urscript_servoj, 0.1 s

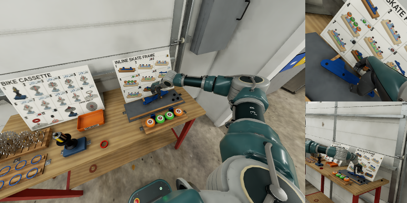R joints 83 60 -99 91 68 -41 30, 621 -268 45, 0 0 -100, 98 22 0, 43, tips 15 18 124, 24 76 125, 7 76 125, -10 40 66, -22 39 60. Torso joints 705. Base. Head -23 48. Camera 126 -35 575, 62 -26 -74, -39 -92 0
servoj([1.4458, 1.0387, -1.7322, 1.5830, 1.1828, -0.7090, 0.5158])
rq_move(140)
set_thumb([0.015, 0.018, 0.124])
set_index([0.024, 0.076, 0.125])
set_middle([0.007, 0.076, 0.125])
set_ring([-0.010, 0.040, 0.066])
set_little([-0.022, 0.039, 0.060])
set_torso([0.705])
set_base([0.000, 0.000, 0.0000])
set_head([-0.3957, 0.8349])

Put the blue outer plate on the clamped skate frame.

servoj([1.4382, 1.0364, -1.7327, 1.5811, 1.1751, -0.7029, 0.5211])
rq_move(142)
set_index([0.024, 0.076, 0.126])
set_middle([0.007, 0.075, 0.125])
set_ring([-0.011, 0.040, 0.066])
set_little([-0.021, 0.038, 0.060])
set_base([0.000, 0.000, 0.0001])
set_head([-0.3935, 0.8347])
